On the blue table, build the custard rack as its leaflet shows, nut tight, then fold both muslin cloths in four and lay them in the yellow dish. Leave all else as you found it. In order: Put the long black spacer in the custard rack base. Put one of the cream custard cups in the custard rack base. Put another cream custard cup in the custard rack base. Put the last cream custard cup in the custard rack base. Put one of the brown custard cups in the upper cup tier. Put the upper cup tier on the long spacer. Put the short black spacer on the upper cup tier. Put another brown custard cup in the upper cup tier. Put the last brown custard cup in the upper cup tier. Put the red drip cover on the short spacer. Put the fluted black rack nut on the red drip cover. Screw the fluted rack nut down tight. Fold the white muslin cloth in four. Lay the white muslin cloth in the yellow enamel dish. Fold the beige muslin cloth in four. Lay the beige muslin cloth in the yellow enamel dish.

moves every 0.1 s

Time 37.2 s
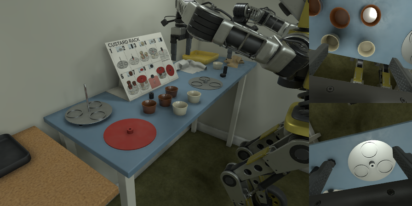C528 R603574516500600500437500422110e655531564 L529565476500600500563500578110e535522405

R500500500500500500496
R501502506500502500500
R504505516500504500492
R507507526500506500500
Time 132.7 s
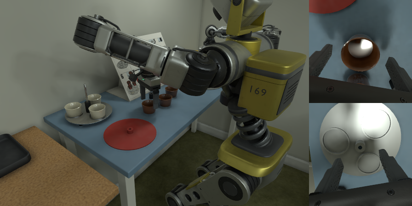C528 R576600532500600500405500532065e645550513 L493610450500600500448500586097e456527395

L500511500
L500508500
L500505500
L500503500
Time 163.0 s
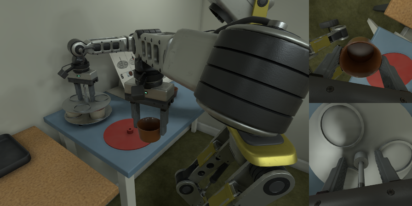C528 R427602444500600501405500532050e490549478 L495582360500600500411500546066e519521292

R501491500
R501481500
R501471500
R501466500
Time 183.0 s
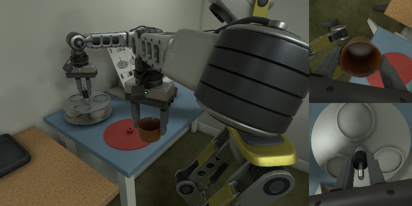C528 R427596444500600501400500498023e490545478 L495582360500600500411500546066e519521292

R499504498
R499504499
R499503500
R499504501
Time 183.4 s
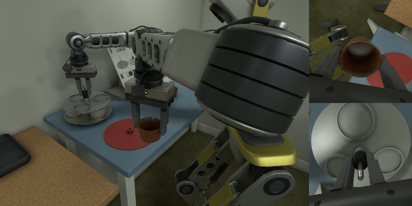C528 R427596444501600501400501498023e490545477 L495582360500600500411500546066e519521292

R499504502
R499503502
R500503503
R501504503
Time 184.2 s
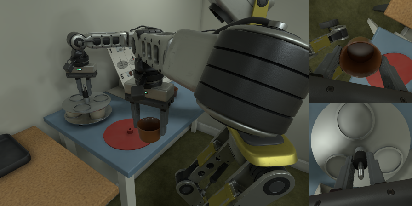C528 R427596444500600500400500498023e490545479 L495582360500600500411500546066e519521292

R504504502
R504504501
R504504500
R502504500
R501504500
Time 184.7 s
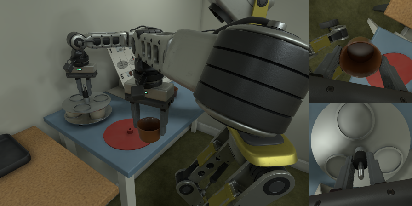C528 R427596444499600500400499498023e490545478 L495582360500600500411500546066e519521292

R499504500
R498504500
hold
hold
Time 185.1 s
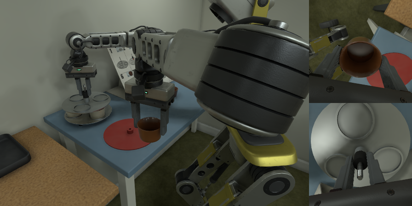C528 R427596444501600500400501498023e490545477 L495581360500600500411500546066e519521292

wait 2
R499503499
R498503499
R498504499
R497504498
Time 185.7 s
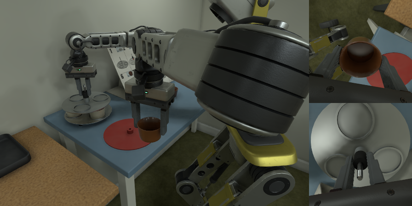C528 R426596444501600501400501498023e490545477 L495581360500600500411500546066e519521292

R496504498
hold
R495504499
R497503500
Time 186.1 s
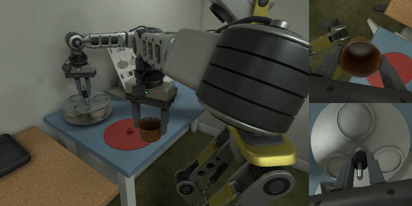C528 R426595444501600501400501498023e490545476 L495581360500600500411500546066e519521292

R498504500
R498503500
R499502500500500500500
R500500500
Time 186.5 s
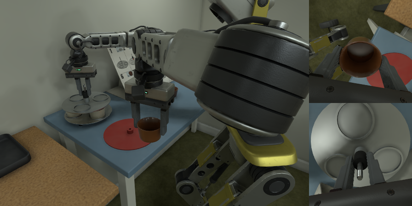C528 R426596444501600501400501498023e490545477 L495582360500600500411500546066e519521292

R500499500
R499500500
R499502500
R500503500
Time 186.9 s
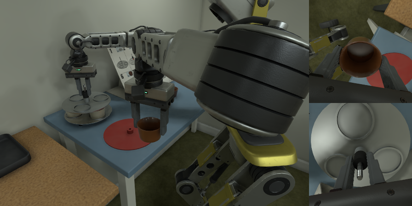C528 R426596444501600501400501498023e490545477 L495581360500600500411500546066e519521292

R500504500
R500505500
hold
hold
R500504501
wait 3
R501504501
hold
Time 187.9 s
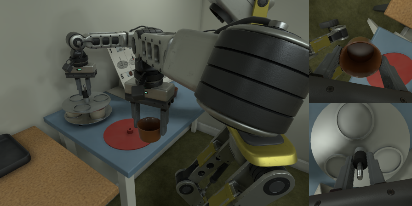C528 R426596444500600500400500498023e490545477 L495582360500600500411500546066e519521292

hold
R499504501
R499504502
R500504503
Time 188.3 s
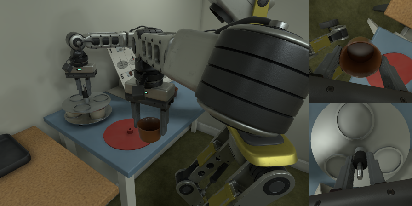C528 R426596444501600500400501498023e490545477 L495581360500600500411500546066e519521292

R499504504
hold
R499504505
R500505506
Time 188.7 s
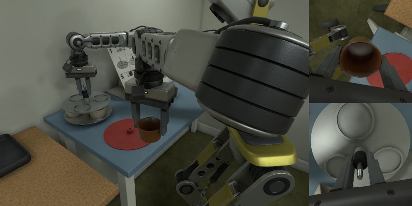C528 R426596444501600500400500498023e490545477 L495582359500600500411500546066e519521292

hold
R501504506
hold
hold
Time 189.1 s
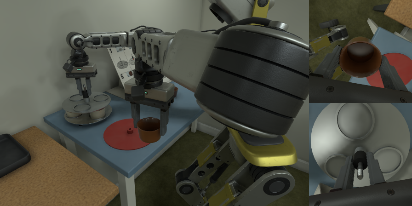C528 R427596444500600500400500497023e490545478 L495582359500600500411500546066e519521292

R500505507501502499500
R501505507501503499500
R501505506
R501505505
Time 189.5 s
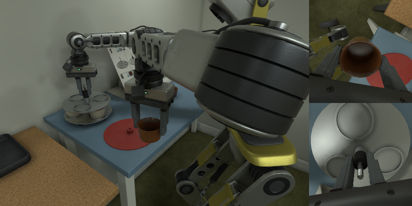C528 R427595444500600499400500499023e490545478 L495582359500600500411500546066e519521292

R501504503
R501504502
R500505501
R500504501501500499500
